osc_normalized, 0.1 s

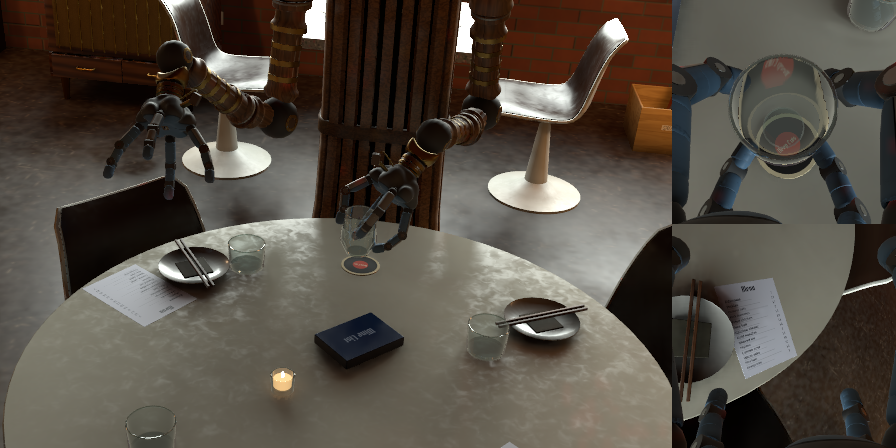R 617 -431 979, 74 8 -67, 8 -100 -3, 195, tips 0 -110 179, 109 0 179, 0 109 179, -109 0 179. L 503 2 827, 53 -51 -68, -15 -84 52, 85, tips 0 52 178, 52 -1 178, 0 -52 179, -51 0 179. Camera 2364 154 1852, -87 -10 -48, -14 99 5

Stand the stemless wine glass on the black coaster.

[0.000, 0.000, 0.000, 0.000, 0.000, 0.000, -1.00, 0.000, 0.000, 0.000, 0.000, 0.000, 0.000, 0.000, 0.000, 0.000, 0.000, 0.000, 0.000, -0.030, 0.017, -0.032, 0.000, 0.000, 0.000, 0.28, 0.000, 0.000, 0.000, 0.000, 0.000, 0.000, 0.000, 0.000, 0.000, 0.000, 0.000, 0.000]
